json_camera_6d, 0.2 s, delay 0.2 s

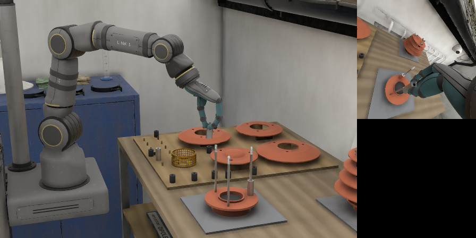R 77 13 1409, 1 96 29, 92 11 -38, 7, tips 12 30 106, 19 53 107, 3 45 104. Base. Camera 628, -1 -96 -28
{"arm": {"position": [0.077, 0.013, 1.409], "rotation": [0.398, -0.273, 0.876, 0.917, 0.109, -0.383], "gripper": 0.007, "thumb": [0.012, 0.030, 0.106], "index": [0.019, 0.053, 0.107], "middle": [0.003, 0.045, 0.104]}, "base": [0.000, 0.000, 0.000]}

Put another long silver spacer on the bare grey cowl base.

{"arm": {"position": [0.117, 0.038, 1.318], "rotation": [0.398, -0.271, 0.876, 0.917, 0.101, -0.386], "gripper": 0.000, "thumb": [0.012, 0.038, 0.103], "index": [0.018, 0.048, 0.106], "middle": [0.003, 0.043, 0.103]}, "base": [0.000, 0.000, 0.000]}
